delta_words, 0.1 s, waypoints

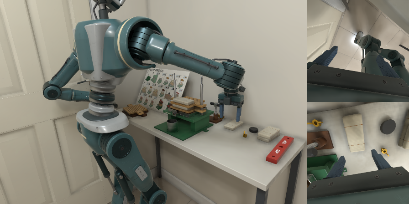R 363 401 935, 0 100 -1, 70 -1 -71, 75. L -299 524 1143, 4 99 -10, 83 -9 -55, 110. Base. Camera 1239, -2 30 95, 100 7 0

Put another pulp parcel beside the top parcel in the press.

R right 1 away 2 ccw 5 close 3 L right 0 tipaway 0 B500501500
